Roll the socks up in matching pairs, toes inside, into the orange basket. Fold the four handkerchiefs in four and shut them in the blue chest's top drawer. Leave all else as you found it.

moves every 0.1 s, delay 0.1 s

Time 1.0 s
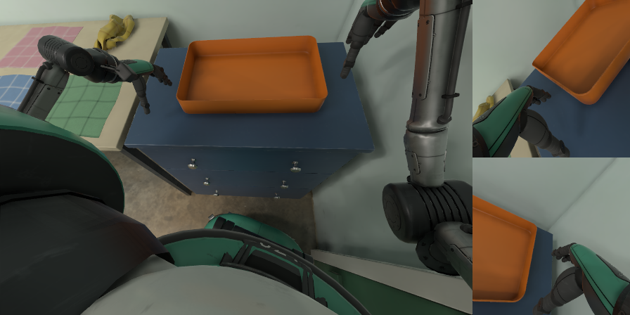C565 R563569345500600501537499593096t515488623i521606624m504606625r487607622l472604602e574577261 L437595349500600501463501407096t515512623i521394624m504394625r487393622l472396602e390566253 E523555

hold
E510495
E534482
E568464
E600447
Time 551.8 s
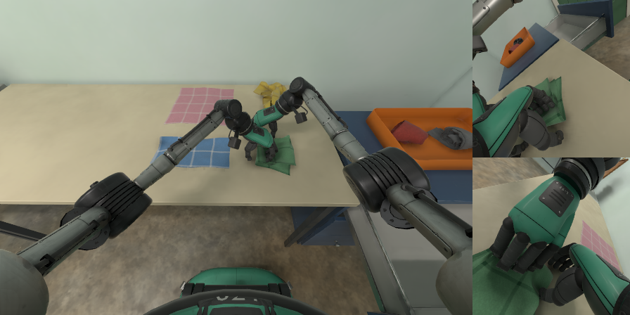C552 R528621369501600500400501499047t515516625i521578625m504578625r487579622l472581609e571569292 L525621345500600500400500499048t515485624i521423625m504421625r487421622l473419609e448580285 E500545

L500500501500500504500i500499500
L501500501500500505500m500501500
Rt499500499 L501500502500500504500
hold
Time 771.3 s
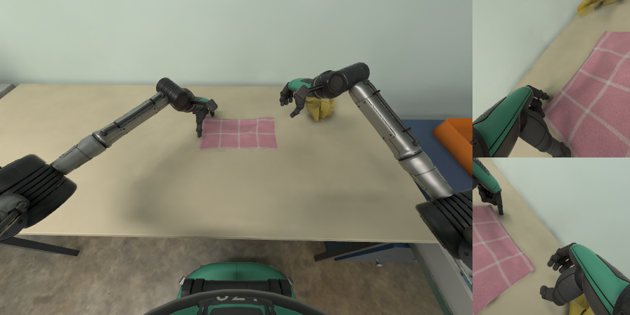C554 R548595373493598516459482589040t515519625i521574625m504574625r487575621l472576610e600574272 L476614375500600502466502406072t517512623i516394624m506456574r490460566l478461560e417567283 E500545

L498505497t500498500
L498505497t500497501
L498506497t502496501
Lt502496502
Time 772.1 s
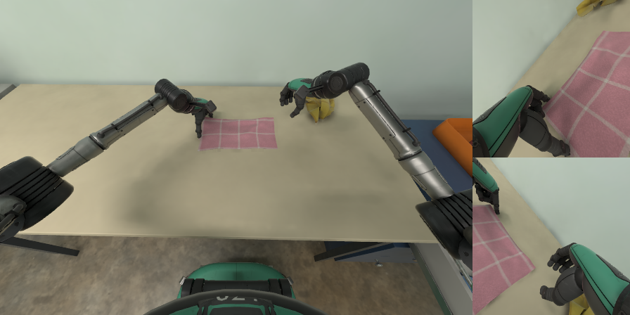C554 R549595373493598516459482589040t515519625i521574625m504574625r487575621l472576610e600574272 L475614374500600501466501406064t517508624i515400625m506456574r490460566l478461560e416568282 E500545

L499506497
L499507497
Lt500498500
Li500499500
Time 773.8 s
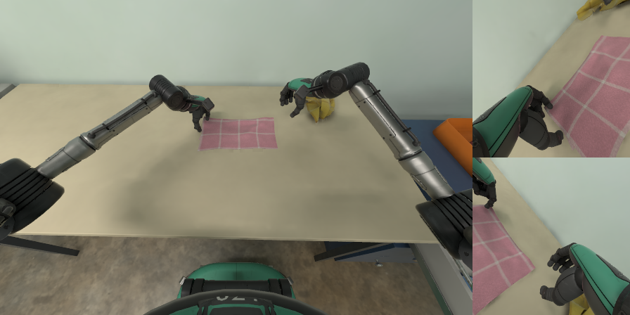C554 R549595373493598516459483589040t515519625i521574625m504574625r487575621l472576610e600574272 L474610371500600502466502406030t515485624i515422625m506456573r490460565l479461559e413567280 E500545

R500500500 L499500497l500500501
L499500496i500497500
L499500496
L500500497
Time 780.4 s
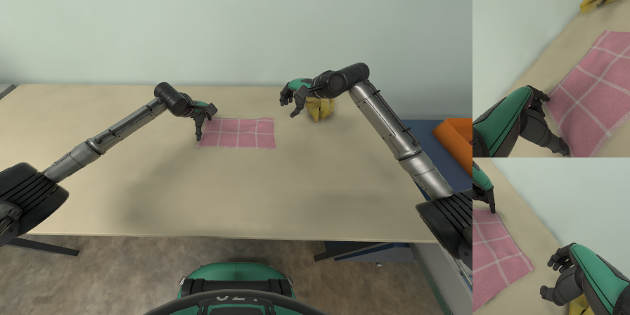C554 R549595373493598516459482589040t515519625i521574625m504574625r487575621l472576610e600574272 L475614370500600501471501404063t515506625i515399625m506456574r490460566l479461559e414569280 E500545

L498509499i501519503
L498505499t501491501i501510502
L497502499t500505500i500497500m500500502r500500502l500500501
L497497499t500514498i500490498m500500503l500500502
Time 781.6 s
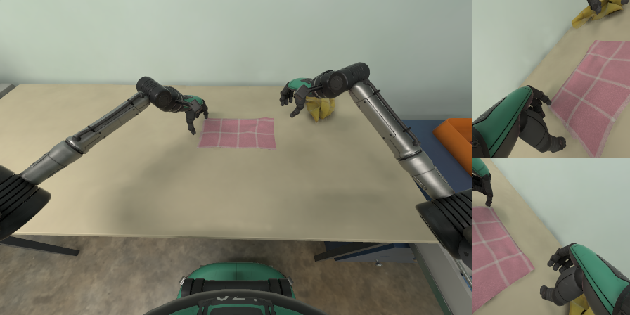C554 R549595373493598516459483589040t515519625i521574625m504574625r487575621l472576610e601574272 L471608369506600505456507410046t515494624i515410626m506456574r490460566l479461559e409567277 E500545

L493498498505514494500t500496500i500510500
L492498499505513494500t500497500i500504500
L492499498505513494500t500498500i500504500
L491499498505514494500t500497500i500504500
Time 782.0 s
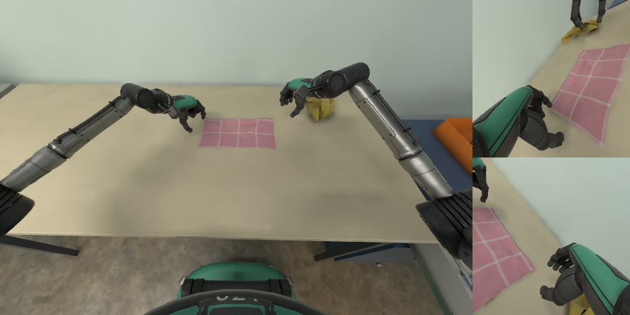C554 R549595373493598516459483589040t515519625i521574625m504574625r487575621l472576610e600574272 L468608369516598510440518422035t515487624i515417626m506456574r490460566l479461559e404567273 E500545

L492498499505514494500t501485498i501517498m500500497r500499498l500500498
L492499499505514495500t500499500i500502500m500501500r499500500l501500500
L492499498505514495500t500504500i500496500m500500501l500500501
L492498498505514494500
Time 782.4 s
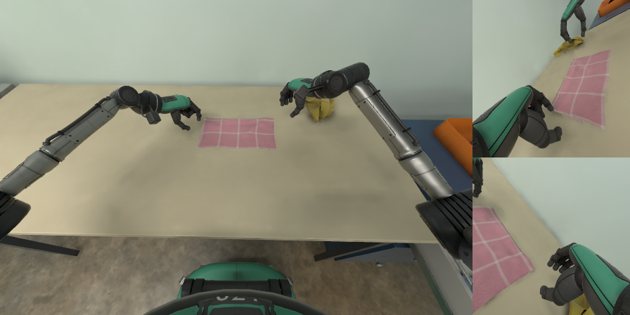C554 R549595373493598516459483589040t515519625i521574625m504574625r487575621l472576610e600574272 L465607368526596514428528437024t515480624i515426625m506457573r490460565l479461559e403568271 E500545

L492498499505514494500r500500501
L493498499506514494500t500501500
L492499499506513495500
L492499499505513495500
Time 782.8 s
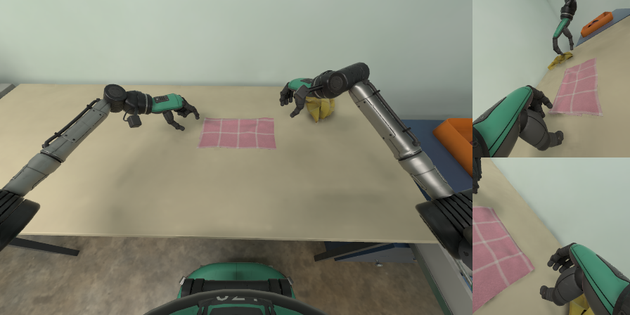C554 R549595373493598516459483589040t515519625i521574625m504574625r487575621l472576610e600574272 L462606368537592515420539455032t515486624i515421625m506456574r490460566l478461560e405570271 E500545

L493498499504513495500
L496499499503508497500
hold
L500500500
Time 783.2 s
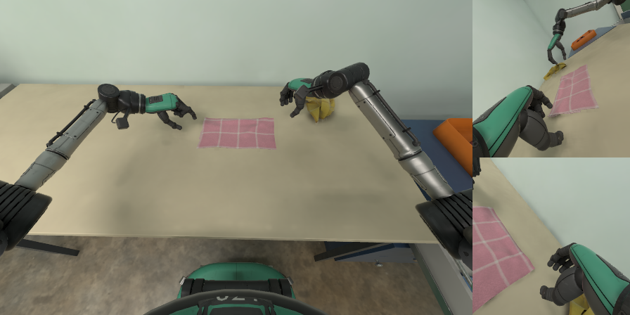C554 R549595373493598516459483589040t515519625i521574625m504574625r487575621l472576610e600574272 L460606367544589515417546469032t515486624i515421625m506456574r490460566l478461560e409571274 E500545

hold
hold
Rt500496500i499506501m500495497r500498500
Rt500486501i498516502m501480485r500485493l501495499
Rt500476500i496524500m501474469r501470476l504476489
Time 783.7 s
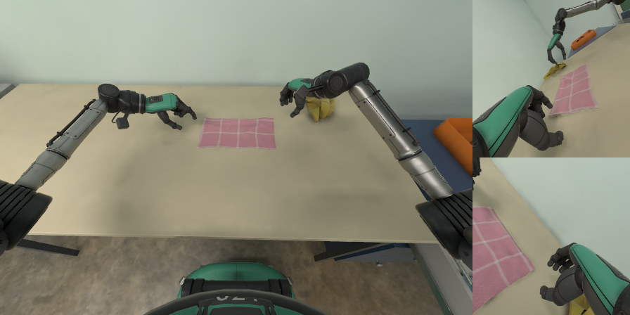C554 R549595373493598516459483589041t515518625i521576626m504573624r488574621l472576610e600574272 L460606367543589514417546469032t515486624i515421625m506456574r490460566l478461560e409571274 E500545

Rt500474498i495523497m502478457r502471457l507463468
Rm501490471r499484459l505473458
Ri498507498r501496474l502490468
Rm500499494r501499492l501499485
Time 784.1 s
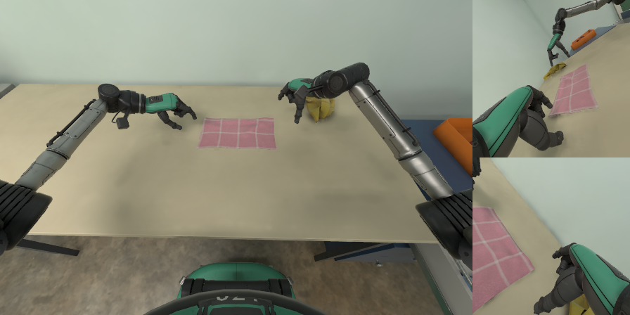C554 R549595373493598516459483589068t515490624i515603624m506544581r488541578l479539578e600574272 L460606367543589514417546469032t515486624i515421625m506456574r490460566l478461560e409571274 E500545

Rm500500495r501500498l501500496
R499500499500498500500t500507501i500497501r501500497l500500495 L501500499t500496500i500503500
R497501495499493499500t500513501i500491502 L504499497499502502500t500494500i500505500
R494503492499488499500t500515501i500489502 L507498494499504505500t501482497i501517497m500500497r500500498l501500498
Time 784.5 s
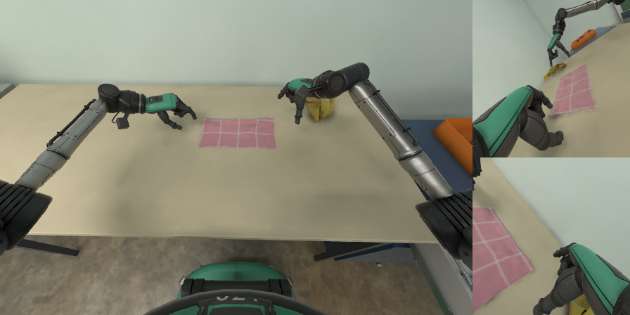C554 R548595373493598516458483589069t515490624i515605624m506544574r490540569l479539562e600574272 L460606367543589514417546469031t515485624i515421625m506456574r490460566l478461560e409571274 E500545

R493503490499486499500t500512500i500488500r500500499 L509497493499505506500t500497500i500504500m500500499r500500499l501500500e497493503
R493504490498485498500t500512500i500489500 L509498493499504506500t500504501i499496501m500500501r500500501
R493503490498485498500t500512500i500489500 L508498494499504506500r500500501
R492503490498485499500t500506500i500488500 L508498494499504506500
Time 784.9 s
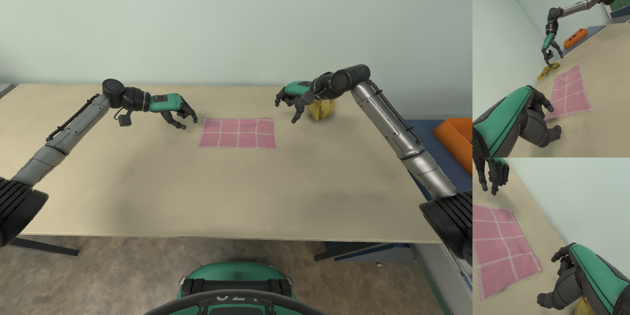C554 R546596369492599513444485581047t515506624i515591625m506544574r490540566l478539559e601573272 L463605365538592511412540473017t515476623i516430625m506456573r490460565l479461559e408568275 E500545

R492503490499485499500t500504500i500496500 L509498494499505505500
R492503490499485499500t500502500i500496500 L509497493499505505500
R492503490498485498500t500503500i500495500 L509498493499504506500
R493503490498485498500t501514498i501483498m500500497r500500497l500501498 L508497494499504506500
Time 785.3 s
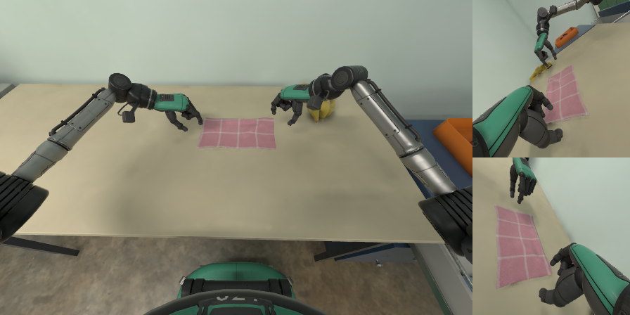C554 R542598365492599509425488565032t515515624i515580626m506544574r490540566l478539559e601573273 L467605362530595507407531479026t515482625i515424626m506456574r490460566l479461560e408567276 E500545

R492503490499485499500t500503500i500496500m501500500r500500499l501500500 L508498494499504506500
R492503490499485499500t500497500i499504500m500500501r500500501 L509498493499504506500
R492503490498485498500i499508501l500500501 L509498493499505506500
R492503490498486498500i500504500 L509498493499505505500
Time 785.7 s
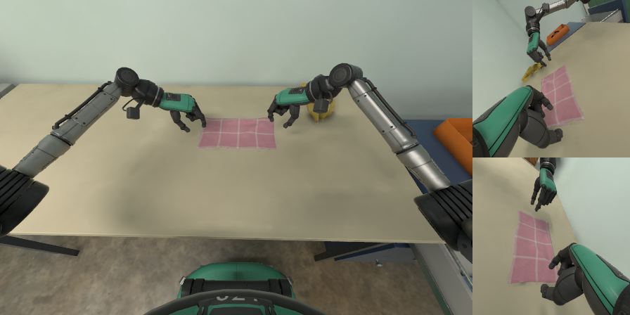C554 R540599361493600506413491549020t515522624i515571625m506543573r490540565l479539559e599572275 L470604360523597505404523483026t515482625i515424626m506456574r490460566l479461560e409565278 E500545

R492504490498486498500 L509498494499504505500
R492503489498485499500 L509498494499504506500
R492503489499485499500 L509498494499504506500
R493504490499486498500t500503500i500497500 L509499493499504506500t500498500i500502500
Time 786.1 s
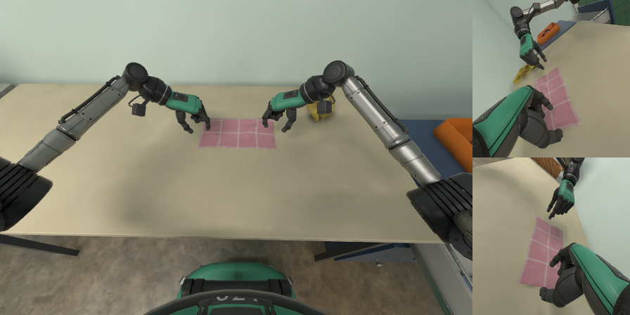C554 R536601356495600502405495530028t515517624i515577625m506544574r490540566l478539559e597571277 L473603357515599502402515489026t515482625i515424626m506456574r490460566l479461560e411564280 E500545

R494506492499489498500t500506500i500495500r500500499 L508503493499504505500
R494508494499492498500t501516498i501485498m500500498r500500497l501500498 L508507494500504504500
R495510494499493499500t500503500i500497500m501500500r499500500l501500500 L507509494500503504500
R495510495500494499500t500496500i499503500m500500501r500500501l500500501 L507509494500503504500
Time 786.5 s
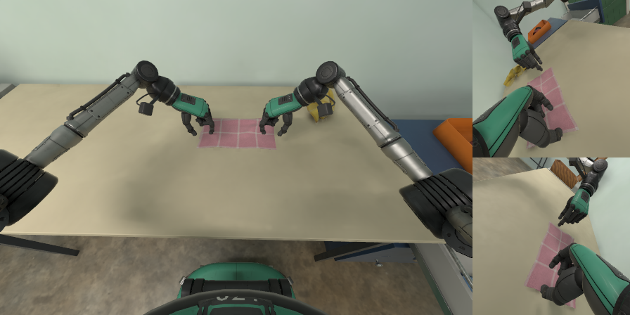C554 R533604352498600500401498510018t515524624i516570625m506543574r490540565l479539559e594571279 L477605354506600500400506496024t515480625i515426626m506456574r490460566l479461560e412563282 E500545

R495510494500494498500t500493501 L507509494500503504500
R495509495500494498500 L507508495500503503500
R497505497 L504504497500502502500
hold
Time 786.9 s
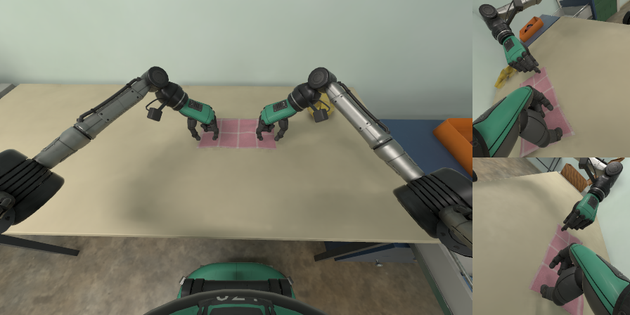C554 R531608350500600500400500501022t515521624i515573625m506543574r490540566l478539560e592572280 L480609351501600500400501500023t515480625i515426626m506456574r490460566l479461560e414564283 E500545

hold
L500500500
R498502500 L501503500
R496505500 L503505501
R495507499 L503506501
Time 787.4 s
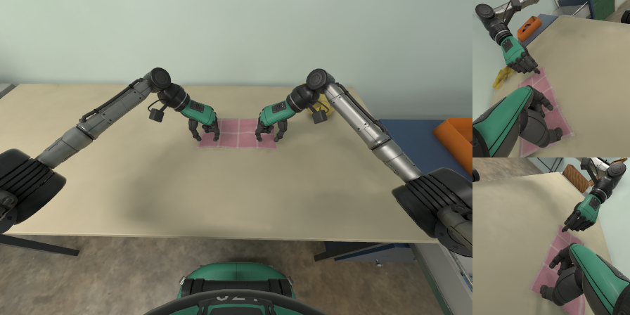C554 R531609350500600500400500500023t515521624i515573625m506543574r490540566l478539560e592572280 L480609351500600500400500501023t515480625i515426626m506456574r490460566l479461560e415564283 E500545

R496507499 L503507500
R497507500 L502508499
R498507500 L501508500
R499505500 L500505500
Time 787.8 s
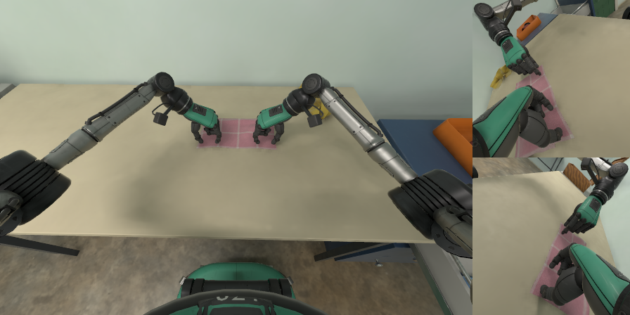C554 R529612350500600500400500500023t515521624i515573625m506543574r490540566l478539560e591573280 L481612351500600500400500501023t515480625i515426626m506456574r490460566l479461560e416565283 E500545

L500502500
hold
hold
R500501500 L500502500
R500503500 L500503500i500501499
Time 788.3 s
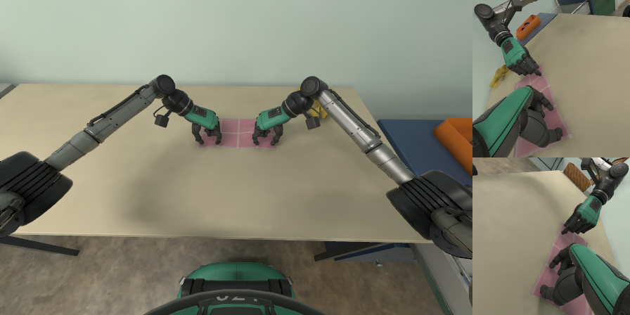C554 R529613350500600500400500500023t515521624i515573625m506543574r490540566l478539560e590574280 L481614352500600500400500501023t515480625i515426626m506456574r490460566l479461560e416566283 E500545

R500505499 L500504500
R501506499 L499505500
R501506500 Lt500499499
hold
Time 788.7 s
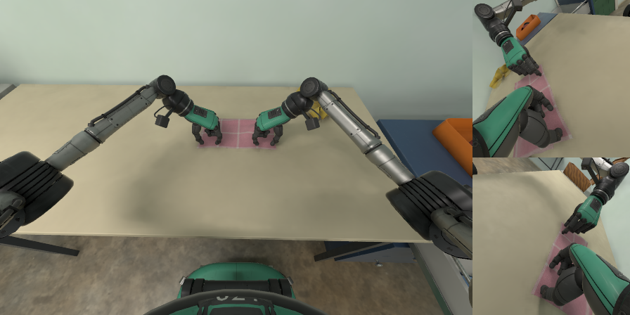C554 R529614350500600500400500500023t515520624i515573625m506543574r490540566l478539560e590574280 L481614352500600500400500501023t515480625i515427625m506456574r490460566l479461560e417566284 E500545

L500505500i500500501
Lt500497500i500502500
Ri500500501 Lt501492499i501506499m500500498r500500498l500500498
Lt501487498i501511498m500500497r500500497
Lt501490499i501508499m500500497r500500497l501500497
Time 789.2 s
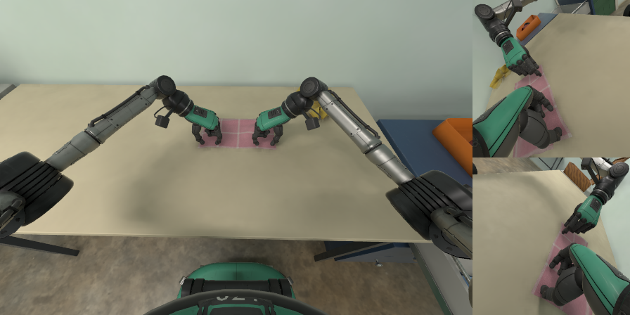C554 R529614350500600500400500500023t515520624i515573625m506543574r490540566l478539560e590574280 L482614352501600500400500501021t515479624i515428625m506456574r490460566l479461560e416566283 E500545

Lt500496500i500504500m500500497r500500497
Lt500501501m500500497r500500497l501500498
Lt500502501i500501501m500500497r500500497l500500498
Rt500503501i500495500 Lt500499500i501504500m500500497r500499498l500499498
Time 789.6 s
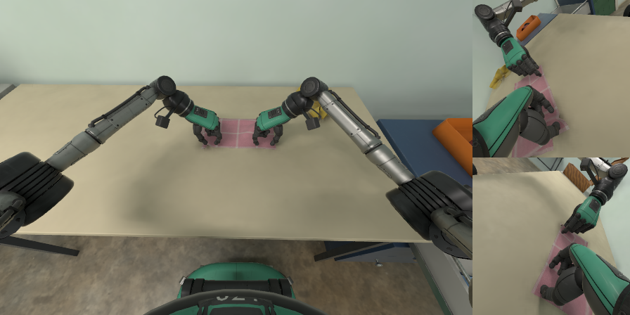C554 R529614350500600500400500500023t515520624i515573626m506543574r490540566l478539560e590574280 L482614352501600500400501501009t516469623i515433624m506456569r490460562l479461556e416566283 E500545

R500506500t500505500i500493499 L498506501t501490497i502513497
R499506500 L499506501t502481494i503522493m500499498r500499499l500499499
R498506500t500506500i500493500 Lt502481493i503522492m500499498r500499498l500499498
R497506500 Li502516494m500499498
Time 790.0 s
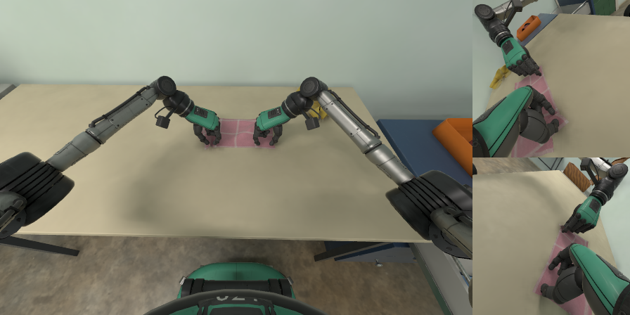C554 R528614350500600500400500500016t515525624i515568625m506543574r490540566l478539560e590574280 L482614352501600500400501501000t517460621i517441623m506456566r490459560l479459554e417566283 E500545

R497506500t500504500i500495500 L499504501t501488496i502514495m500499498r500499498l500499498
R498506500t500506500i500494500 L500505501r500499498
R498506500t501507500i501494500 Lt502487495i503515494m500500499
R498506500t501507500i501493500 L500506501t502486495i503516494r499499499l500500499
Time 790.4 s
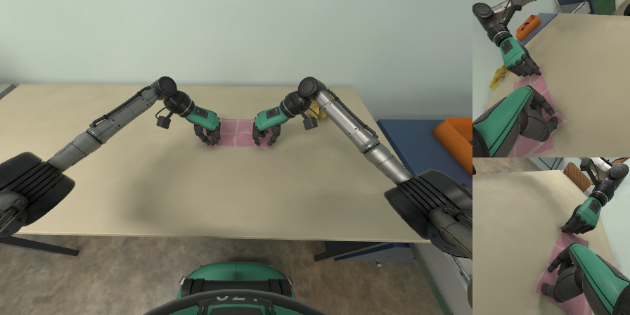C554 R527614350500600500400500500012t514526625i515563626m506543574r490540566l478539560e590574280 L482615352501600500400501501000t516458621i517445622m506455564r490458557l478458552e417566284 E500545

R498506500t500507499i501493499 L501506500499500500500
R498506500t500507499i501492499 Lt501485494i502517493
R499506500t500506499i501493499 L501506499t501484493
R499506500t500505500i501493499
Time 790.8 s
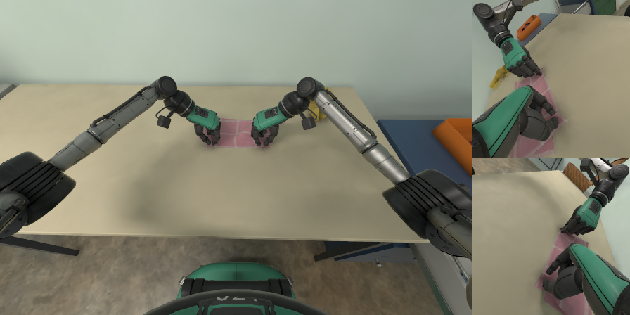C554 R526614350500600500400500500003t515532625i516557626m506543574r490540566l478539560e589574281 L483614352501600500400501501000t517459621i518446623m506455563r490457556l478458551e417566284 E500545

R499506500t500505500i501493499 L501506499t500483493
R499506500t501503499i501496499 L501506500i500517492
R498507500t502515496i503485495m500500498r500500498l501500498 L501505500
R498506500t503524491i504477490m500500497r500500497 L501506500
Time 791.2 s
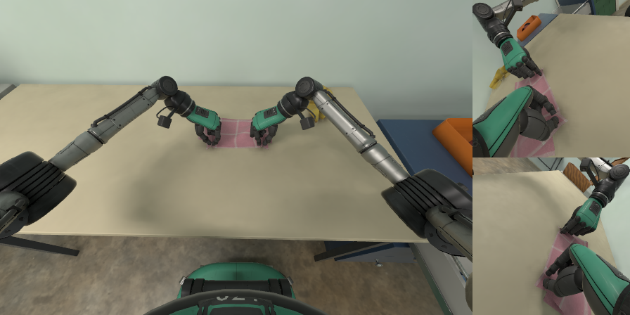C554 R525613350500600500400500500000t515534625i517552626m506543574r490540566l478539560e589574281 L483614352501600500400501501000t518459621i522446623m506455563r490457556l478458551e418566284 E500545

Rt503529488i504473486m500500497l501500497 Li495515493
Rt503528488i504474486m500500497r500500497 Li494513494
Rm500500497r500500497l500500497 L499505500500500500500t503485494
Rm500500497r500500497 Lt505485494i496513493
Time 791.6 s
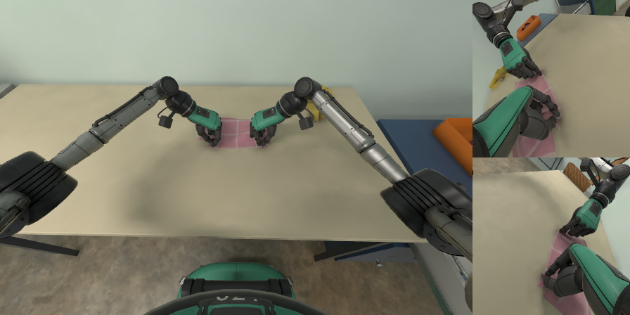C554 R525614350500600500400500500000t515537624i517550625m506544571r490540563l479539557e588574281 L484615352501600500400501501000t513455620i524450622m506455563r490457556l478458551e418567284 E500545

Rm500500497r500500497l500500498 L499506501i499515492
Rm500500497r500500497l500501498 Li501516492
Rm500500497l500501498
Rm500500497r499501498l500501498
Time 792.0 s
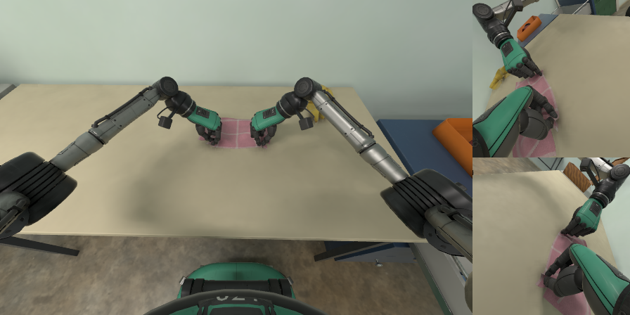C554 R525614350500600500400500500000t515537624i517550625m506544567r491540559l479540554e588574281 L484615352502600500400502501000t508454620i519449622m506455563r490457556l478458551e418567284 E500545

R500504501 L499504500
R500500501m500501498l500501499 L499500501
R500495502r500501499l500501499 L499495501500500501500
R500490502 L499490502
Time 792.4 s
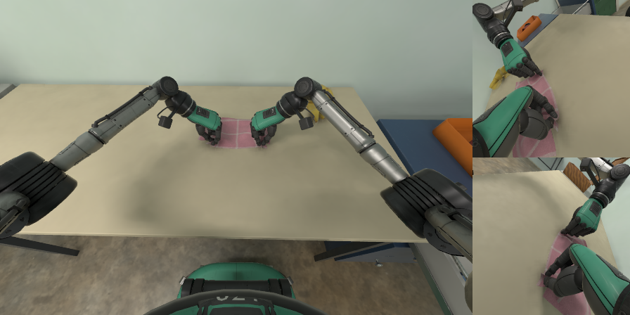C554 R525614350500600500400500500000t515537624i517550625m506544564r490541557l478541552e588574281 L484615352501600500400501501000t508455620i519450622m506455563r490457556l478458551e418567284 E500545

R500486502r500502499 L500486502500500501500t509485494
R501486501500501501500 L500486501
R500487502 L501486501500500501500i501516492
R500486504 L501485504
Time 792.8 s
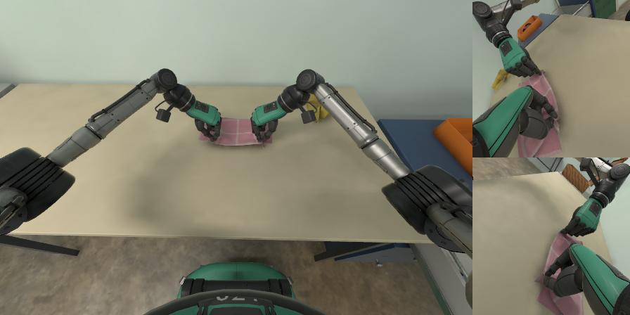C554 R525609350500600500400500501000t515537624i517550625m506545563r490542556l478542551e589573281 L483610352500600500400500501000t508454620i519449623m506455563r490457556l478458551e417565284 E500545

R500485505 L500485505
R500484506 L500485506
R500486505 L500485505
R500491503 L500491503
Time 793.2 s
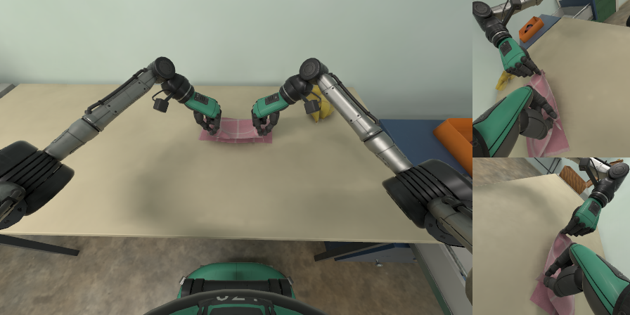C554 R525603352499600500400499501000t515537624i517550625m506545563r490543556l478542551e588570283 L483603354499600500400499501000t507455620i518449623m506455563r490457556l478458551e418562286 E500545

L500497501
hold
hold
hold
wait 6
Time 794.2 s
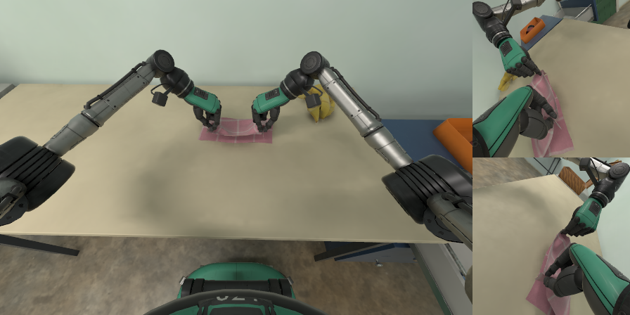C554 R525600353499600500400499501000t515537624i517550625m506545563r490543556l478542551e588569284 L484601355500600500400500501000t507455620i518449623m506455563r489457556l478458551e419561287 E500545

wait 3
R500493504 L500494504
R500487509 L500487509
R500484511 L500484512
R501485511500499499500 L500485511
R501485511 L500485511
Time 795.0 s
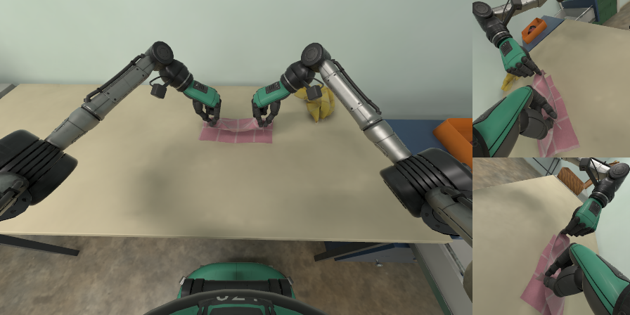C554 R525597356499600500400499501000t515537624i517550625m506545563r490543556l478542551e586567287 L483598358500600500400500501000t507455620i518449623m506455563r489457556l478458551e421559289 E500545

R500486511 L501485512501499500500
R500490513 L500490514
R500495516501501500500 L500495516500499500500
R500498518501502500500 L500498517500498500500
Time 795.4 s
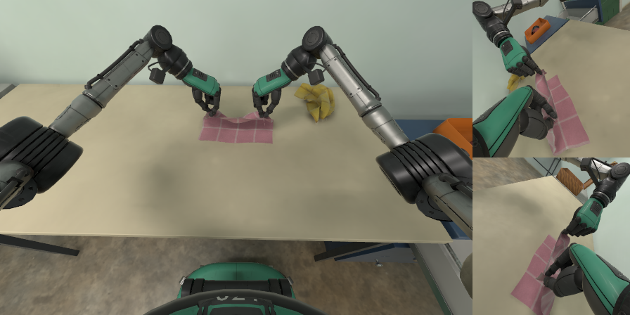C554 R525591361500600500400500500000t515537624i517550625m506545563r490543556l478542551e582562291 L483591364500600500400500500000t507455620i518449623m506455563r490457556l478458551e425555293 E500545

R501499518500502500500 L500498518
R500498517500502500500 L500498518501498500500
R500498516 L500498516
R500498510 L500498510
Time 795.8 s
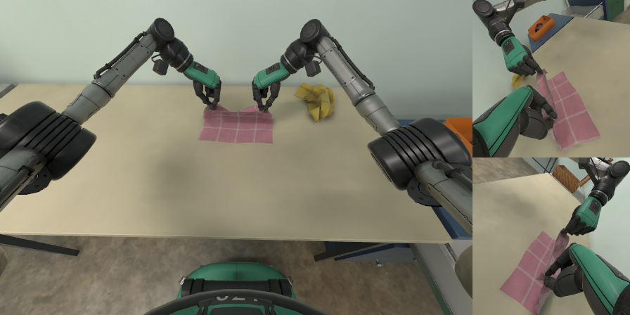C554 R525590368500600499400500502000t515537624i517550625m506545563r490543556l478542551e577557295 L483591370500600500400500498000t507455620i518449623m506455563r490457556l478458551e432551296 E500545

R500499503 L500499503
hold
hold
R500500499500501500500
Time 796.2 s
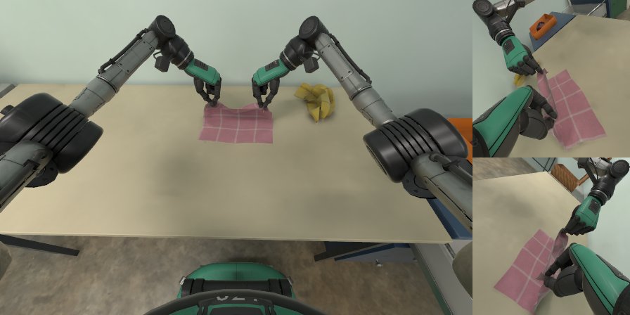C554 R525590371500600500400500503000t515537624i517550625m506545563r490543556l478542551e574555296 L484591373500600500400500497000t507455620i518449623m506455563r490457556l478458551e435549297 E500545

R500500500
hold
hold
hold
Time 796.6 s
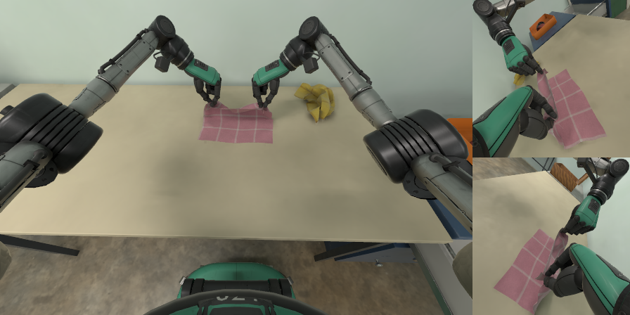C554 R525590371500600500400500504000t515537624i517550625m506545563r490543556l478542551e574555296 L484591373500600500400500497000t507455620i518449623m506455563r489457556l478458551e435549297 E500545

hold
hold
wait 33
R501499507504504500500 L500499508503496500500
R501498514507508501500 L500498515506492499500
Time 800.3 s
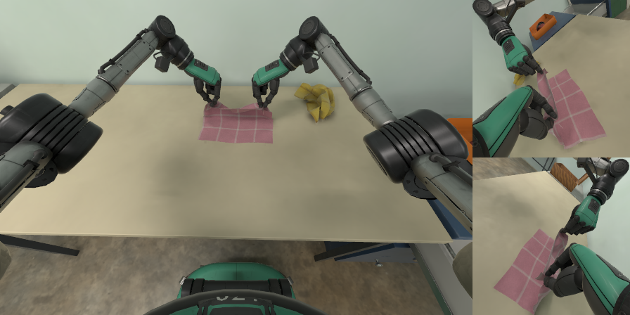C554 R525590371500600500400500504000t515537624i517550625m506545563r490543556l478542551e574555296 L484591373500600500400500497000t507455620i518449623m506455563r489457556l478458551e435549297 E500545

R501498518508510501500 L500498518508490499500
R500499518508509501500 L500499517509491499500
R500499517509509501500 L500499517509491499500
R501499517509510501500 L500499518509490499500e493501498
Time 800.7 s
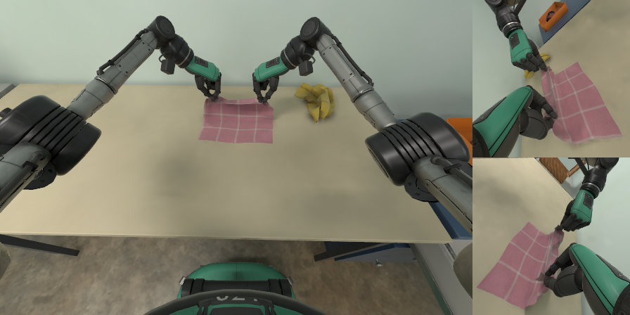C554 R525589379499599510401498516000t515537624i517550625m506545563r490543556l478542551e576556295 L484590381500599510401502485000t507455620i518449623m506455563r489457556l478458551e433550297 E500545

R501498517509510501500 L500499518509490499500
R501499517509509501500 L501499517509491499500
R500503516508508501500 L500503515508493498500
R500508514507506501500 L500507515507495498500
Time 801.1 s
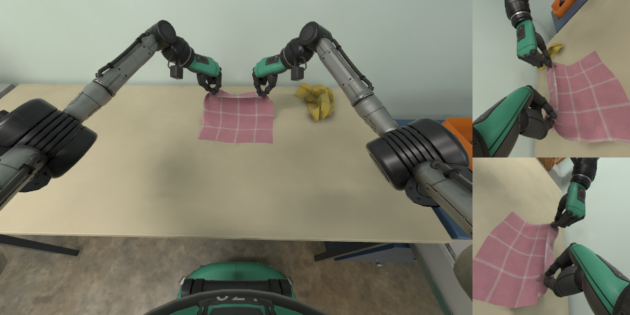C554 R526589387500597523405493529000t515537624i517550625m506545563r490543556l478542551e577558294 L484590389499597523404506472000t507455620i518449623m506455563r489457556l478458551e432551296 E500545

R500510514506505501500 L500509514506495498500
R501510514506504501500 L500510514506495499500
R501509513507504501500 L500510513507496499500
R501509513507505501500 L500509513507496499500
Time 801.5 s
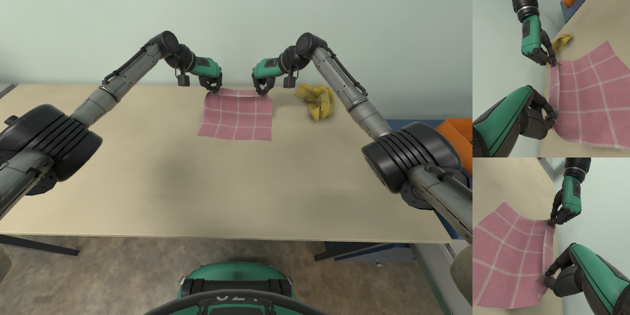C554 R526593393500595531407489536000t515537624i517550625m506545563r490543556l478542551e575560294 L484593395500595531407511465000t507455620i518449623m506455563r489457556l478458551e433553296 E500545

R500509513506505502500 L500509513506495498500
R500510513506504502500 L500509514506495498500
R500512512506504501500 L500512513506496498500
R501514511506505501500 L500514511506496498500
